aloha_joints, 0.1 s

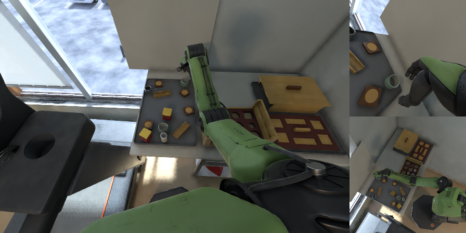R joints 44 7 68 -73 -17, 704 -254 114, 3 -27 -96, 99 14 -1, 55, tips 15 12 124, 24 82 125, 6 82 125, -10 40 66. Torso joints 708. Base. Camera 118 -18 650, 52 -14 -84, -26 -97 0
[0.763, 0.131, 1.190, -1.279, -0.289, 0.57, 0.015, 0.012, 0.124, 0.024, 0.082, 0.125, 0.006, 0.082, 0.125, -0.010, 0.040, 0.066, 0.708, 0.000, 0.000, 0.000]

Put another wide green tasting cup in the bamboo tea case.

[0.826, 0.104, 0.966, -1.093, -0.353, 0.57, 0.015, 0.012, 0.124, 0.024, 0.082, 0.125, 0.006, 0.082, 0.125, -0.010, 0.040, 0.066, 0.708, 0.000, 0.000, 0.000]
